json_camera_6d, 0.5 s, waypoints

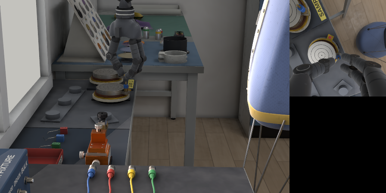R -63 -83 1594, 0 95 31, 87 16 -47, 13, tips 0 -18 176, 15 18 177, -15 17 177. Camera 512, 1 -95 -30
{"arm": {"position": [-0.063, -0.083, 1.594], "rotation": [0.494, -0.266, 0.827, 0.869, 0.156, -0.469], "gripper": 0.013, "thumb": [0.000, -0.018, 0.176], "index": [0.015, 0.018, 0.177], "middle": [-0.015, 0.017, 0.177]}}

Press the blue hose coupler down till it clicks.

{"arm": {"position": [-0.023, -0.141, 1.555], "rotation": [0.495, -0.263, 0.828, 0.869, 0.151, -0.471], "gripper": 0.029, "thumb": [0.000, -0.026, 0.177], "index": [0.015, 0.026, 0.178], "middle": [-0.015, 0.025, 0.178]}}
